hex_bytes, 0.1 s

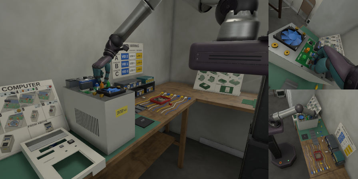R -162 159 739, 0 100 1, -65 1 -76, 3, tips 15 34 125, 15 61 126, 6 44 74, -10 40 66, -21 39 60. Base. Camera 422, 0 26 97, 100 0 0

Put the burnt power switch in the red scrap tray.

8028047ED800800800FFF80C8527D58147B37D5800800800800800800800800800800800800
